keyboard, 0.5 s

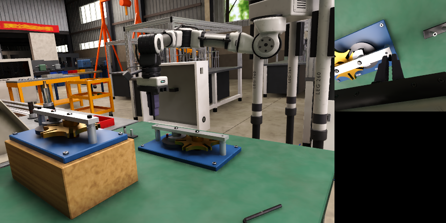R -58 176 801, -1 100 0, -68 -1 73, 9. Base. Camera 1091, -2 22 98, 100 7 0

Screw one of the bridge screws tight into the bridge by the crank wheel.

> d5 f5 s4 q2 x8
